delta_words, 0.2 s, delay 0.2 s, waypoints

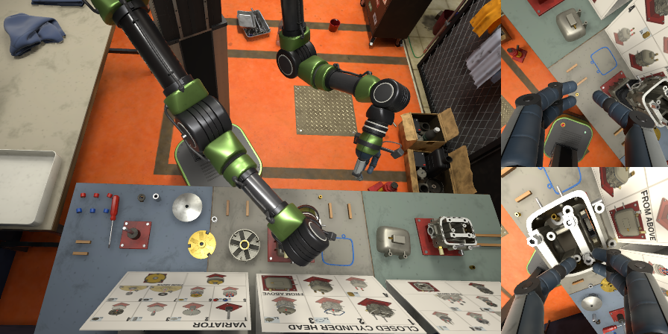R 167 829 164, 0 100 0, -36 0 -93, 22, tips 0 -20 145, 12 19 147, -12 19 147. L 369 768 331, 18 93 -32, -67 -12 -73, 21, tips 0 20 146, 12 -18 146, -12 -18 146. Base. Camera 1080, 4 91 41, 100 -4 0

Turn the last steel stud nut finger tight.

R left 7 up 1 near 13 cw 13 open 1t500500500i500500500m500500500 L right 1 ccw 1 close 1t500499499m500500501 B500500500
